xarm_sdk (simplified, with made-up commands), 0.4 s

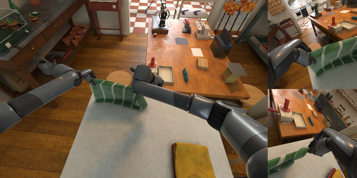R 604 -120 965, -2 -1 -100, 56 -83 0, 0, tips 13 36 124, 24 50 125, 6 54 125, -13 48 121. L 647 250 969, -3 -28 -96, -99 14 -1, 0, tips 16 -37 125, 24 -52 125, 6 -54 127, -13 -47 121. Base. Head 0 52. Camera 126 0 1568, 62 0 -79, 0 -100 0
right.set_servo_cartesian([603.6, -120.0, 965.5, 180.0, 1.5, 33.9])
right.set_gripper_position(0)
right.move_thumb(13.4, 35.8, 124.3)
right.move_index(23.7, 49.9, 124.8)
right.move_middle(5.6, 53.7, 125.4)
right.move_ring(-12.6, 47.7, 121.3)
left.set_servo_cartesian([646.9, 249.5, 969.4, -179.2, -16.4, -98.1])
left.set_gripper_position(0)
left.move_thumb(16.3, -36.5, 124.9)
left.move_index(23.9, -51.6, 125.3)
left.move_middle(5.6, -54.3, 126.7)
left.move_ring(-12.6, -47.2, 121.3)
base.move(0.0, 0.0, 0.0)
head.move(-0.1, 51.9)

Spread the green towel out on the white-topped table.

right.set_servo_cartesian([579.3, -117.7, 926.2, 180.1, 1.6, 29.2])
right.move_thumb(18.5, 56.2, 117.7)
right.move_index(22.9, 39.0, 120.4)
right.move_middle(5.6, 46.9, 122.5)
right.move_ring(-12.2, 48.3, 121.2)
left.set_servo_cartesian([623.2, 253.2, 930.5, -178.8, -15.8, -98.7])
left.move_thumb(18.3, -58.2, 117.0)
left.move_index(22.9, -40.2, 121.3)
left.move_middle(5.6, -44.9, 122.3)
left.move_ring(-12.1, -47.2, 121.3)
head.move(0.1, 51.9)
